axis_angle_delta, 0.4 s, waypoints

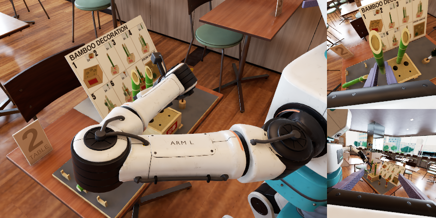R 326 -385 1084, 45 89 -7, 89 -45 -2, 128. L 486 265 887, 65 10 -75, 7 -100 -7, 23. Base. Camera -74 598 1464, 58 -46 -67, -61 -79 0

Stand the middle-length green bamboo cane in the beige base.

right position: 0.0 0.0 0.0
left position: -0.3 -2.9 -0.4; rotation: -0.41 -0.71 0.57 7.3; gripper: 0.0
base: 0.0 0.0 0.0
